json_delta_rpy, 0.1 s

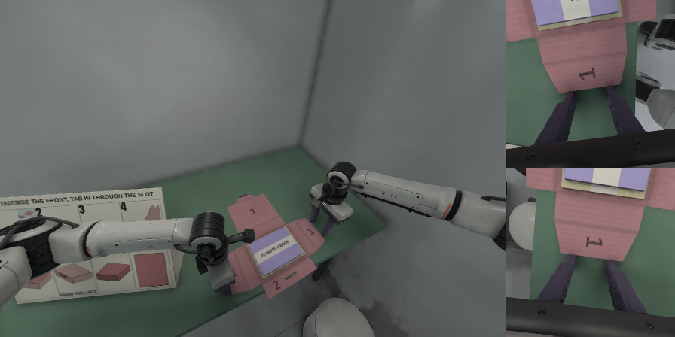R 497 -244 14, 0 -1 -100, 90 45 0, 50. L 330 92 13, -1 1 -100, -89 -45 0, 50. Base. Head 0 40. Camera 155 0 583, 77 0 -64, 0 -100 0

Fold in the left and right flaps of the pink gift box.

{"right": {"position": {"x": -0.8, "y": 0.3, "z": 2.4}}, "left": {"position": {"x": 0.2, "y": 0.2, "z": 1.9}}}
